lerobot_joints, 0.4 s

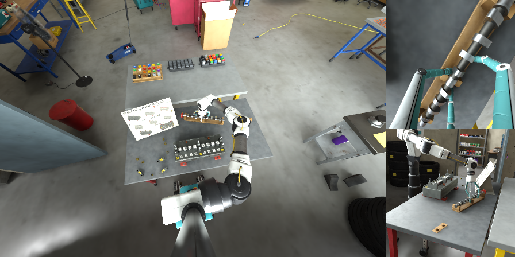R joints 77 34 -95 54 -96 69 -137, 682 -254 34, 9 -4 -99, 93 -36 10, 78, tips 0 4 195, 55 35 199, -56 35 200. Torso joints 431. Base. Camera 46 -23 1137, 45 -10 -89, -23 -97 0
{"j1.pos": 76.7, "j2.pos": 34.3, "j3.pos": -95.2, "j4.pos": 54.4, "j5.pos": -96.4, "j6.pos": 68.5, "j7.pos": -136.6, "grip.pos": 44, "thumb_x.pos": 0.0, "thumb_y.pos": 4.0, "thumb_z.pos": 194.6, "index_x.pos": 55.5, "index_y.pos": 34.8, "index_z.pos": 199.2, "middle_x.pos": -56.4, "middle_y.pos": 34.7, "middle_z.pos": 199.5, "t1.pos": 431.3, "forward.pos": 0.0, "left.pos": 0.0, "turn_left.pos": 0.0}

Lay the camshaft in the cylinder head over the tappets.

{"j1.pos": 76.9, "j2.pos": 34.4, "j3.pos": -95.1, "j4.pos": 54.5, "j5.pos": -96.5, "j6.pos": 68.5, "j7.pos": -136.5, "grip.pos": 44, "thumb_x.pos": 0.0, "thumb_y.pos": 29.5, "thumb_z.pos": 179.6, "index_x.pos": 49.2, "index_y.pos": 18.1, "index_z.pos": 199.4, "middle_x.pos": -47.2, "middle_y.pos": 19.1, "middle_z.pos": 198.8, "t1.pos": 431.5, "forward.pos": 0.0, "left.pos": -0.1, "turn_left.pos": 0.0}
